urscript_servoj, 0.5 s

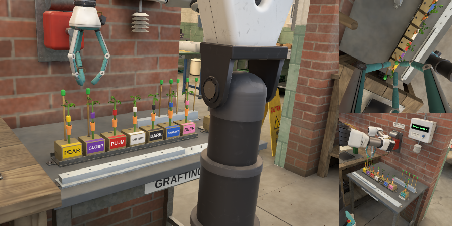R joints 74 4 -79 78 -108 96 65, 475 150 229, 0 0 -100, -99 -12 0, 30, tips 0 -21 199, 18 10 199, -18 11 199. Torso joints 463. Camera -446 414 401, 83 -49 -27, -50 -86 5
servoj([1.2968, 0.0701, -1.3756, 1.3690, -1.8833, 1.6776, 1.1381])
rq_move(212)
set_thumb([0.000, -0.021, 0.199])
set_index([0.018, 0.010, 0.199])
set_middle([-0.018, 0.011, 0.199])
set_torso([0.463])

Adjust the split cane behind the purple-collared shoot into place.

servoj([1.2843, 0.0806, -1.3838, 1.3730, -1.8904, 1.6683, 1.1325])
set_middle([-0.018, 0.010, 0.199])
